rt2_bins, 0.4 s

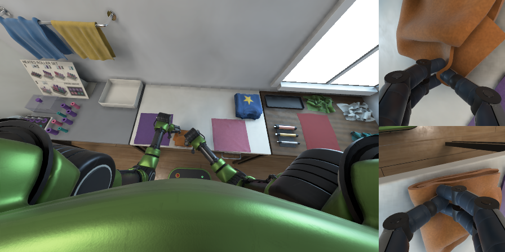R 354 25 808, 9 41 -91, 2 91 41, 0, tips 0 0 142, 12 2 145, -12 2 145. L 443 107 825, 10 -55 -83, -17 81 -56, 0, tips 0 5 146, 12 -4 147, -12 -5 148. Base. Head 3 66. Camera 92 3 1730, 41 2 -91, 5 -100 0

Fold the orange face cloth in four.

0 128 128 128 128 128 128 255 128 128 128 128 128 128 128 128 128 138 134 130 128 128 111 255 128 128 128 128 128 128 128 128 128 128 128 128 128 128
